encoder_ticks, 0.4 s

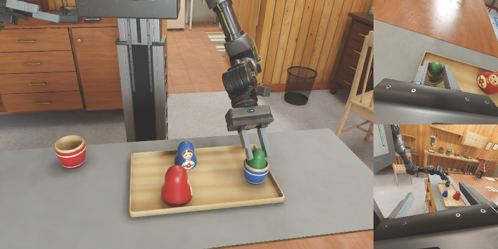R joints 22 44 5 135 -67 27 -129, 378 -168 1109, 6 98 -17, 92 2 40, 110. L joints 9 27 -8 104 -5 -61 -142, 609 405 837, 77 21 -60, 26 -97 0, 35. Torso joints 742. Camera 1201 239 1292, -84 -2 -54, -3 100 2
2302,2554,2102,3587,1282,2355,576,110,2146,2356,1956,3237,1988,1354,434,35,742

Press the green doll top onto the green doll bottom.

2302,2554,2101,3587,1281,2355,576,110,2146,2356,1957,3237,1987,1354,434,48,742
